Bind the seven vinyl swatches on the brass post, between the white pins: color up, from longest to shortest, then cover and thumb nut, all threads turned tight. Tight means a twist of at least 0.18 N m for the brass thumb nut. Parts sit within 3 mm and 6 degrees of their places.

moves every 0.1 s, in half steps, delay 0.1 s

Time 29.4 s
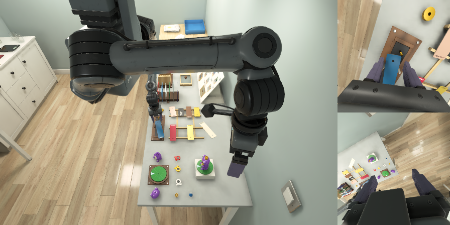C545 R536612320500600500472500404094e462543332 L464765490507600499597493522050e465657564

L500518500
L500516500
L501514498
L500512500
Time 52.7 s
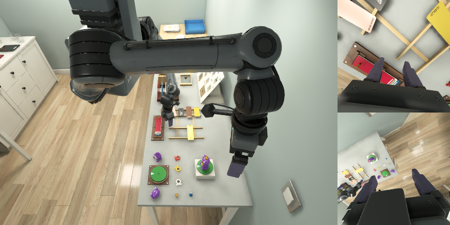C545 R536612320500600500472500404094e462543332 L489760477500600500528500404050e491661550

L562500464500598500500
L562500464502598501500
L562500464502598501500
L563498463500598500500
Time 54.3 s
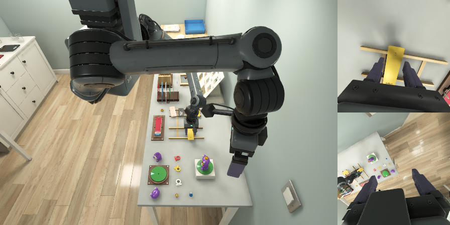C545 R536612320500600500472500404094e462543332 L523766458500600500400500502050e520655521

L498524499
L500516500
L500508500500502500488
hold
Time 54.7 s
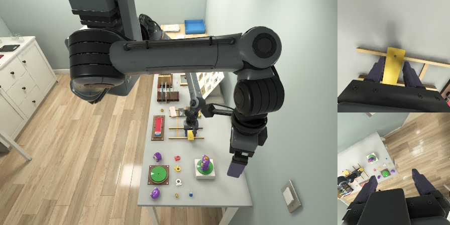C545 R536612320500600500472500404094e462543332 L523770458500600500400500502050e519656519

hold
hold
hold
hold
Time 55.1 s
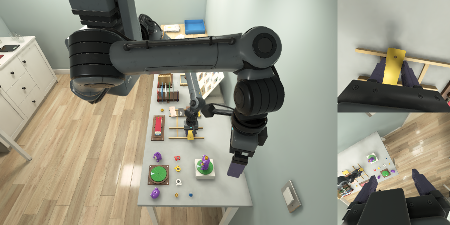C545 R536612320500600500472500404094e462543332 L523770458500600500400500503041e519656519

L500492500500498500496
L500476500
L494462504500488500500
L481456513500468500500
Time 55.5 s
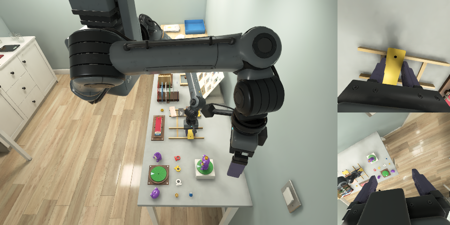C545 R536612320500600500472500404094e462543332 L523766458500600500400500501041e519655520

L461464524500442500500
L446482533500418500500
L437498537500402500500
L433502542500396500500
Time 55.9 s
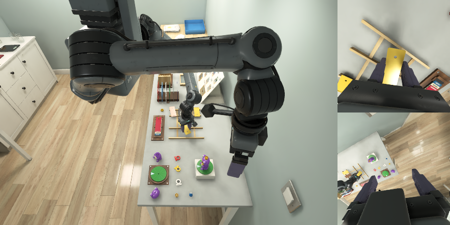C545 R536612320500600500472500404094e462543332 L511760465500600500418500443041e512657533

L433500542500394500500
L434500540500394500500
L432502539500394500500
L432502539500394500500
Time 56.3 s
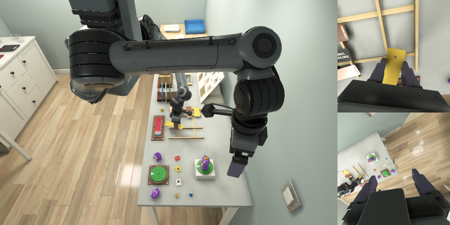C545 R536611320500600500472500404094e462543332 L496760474500600500485500401041e498660546

L432500539500396500500
L434500540500396500500
L434500540501394498500
L434500540501394498500
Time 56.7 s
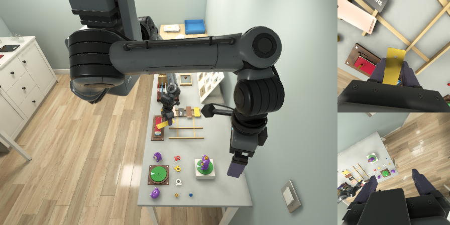C545 R536612320500600500472500404094e462543332 L481760483500600500562500422041e483659557

L434502538498398499500
L437506537498402499500
L448510532500418500500
L462510520500444500500
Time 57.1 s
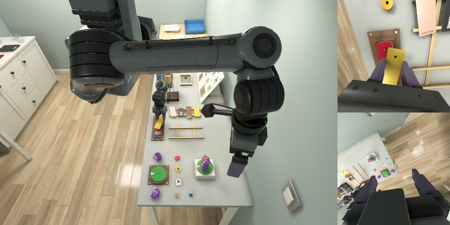C545 R535612320500600500472500404094e462543332 L468762491500600500599500483041e470655565

L482508511500468500500
L494504504
hold
hold
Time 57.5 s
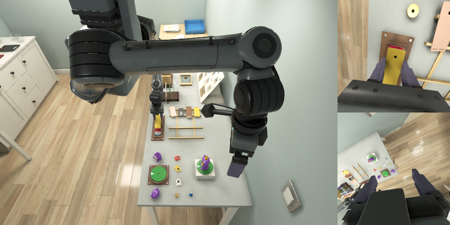C545 R536612320500600500472500404094e462543332 L465763492500600500600500498041e468655566

hold
L500502500500500500500
L500506500
L498508499
L500508500
